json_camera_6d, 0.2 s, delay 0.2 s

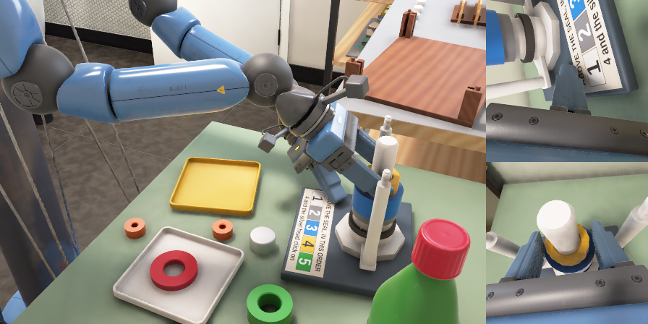R 206 19 705, 78 60 18, -25 56 -79, 64. L 168 59 849, 43 86 -28, -27 42 87, 0. Base. Camera 1418, -1 -81 -58
{"right": {"position": [0.206, 0.019, 0.705], "rotation": [0.575, -0.566, -0.590, -0.252, 0.564, -0.786], "gripper": 0.064}, "left": {"position": [0.168, 0.059, 0.849], "rotation": [-0.860, 0.304, -0.411, -0.268, 0.416, 0.869], "gripper": 0.000}, "base": [0.000, 0.000, 0.000]}

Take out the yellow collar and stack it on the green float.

{"right": {"position": [0.208, 0.022, 0.706], "rotation": [0.578, -0.564, -0.590, -0.252, 0.565, -0.786], "gripper": 0.024}, "left": {"position": [0.167, 0.069, 0.857], "rotation": [-0.860, 0.302, -0.411, -0.280, 0.395, 0.875], "gripper": 0.000}, "base": [0.000, 0.000, 0.000]}
